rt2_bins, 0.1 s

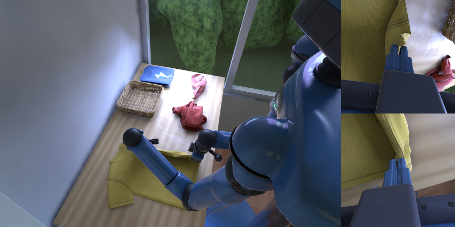R 316 -6 58, 20 -7 -98, 28 -95 12, 2. L 566 123 120, 33 -38 -87, 31 -82 48, 3. Base. Camera 90 542 1036, 37 -54 -75, -80 -59 3

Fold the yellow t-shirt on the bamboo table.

0 127 131 126 124 129 127 249 125 135 123 123 130 133 251 128 128 128
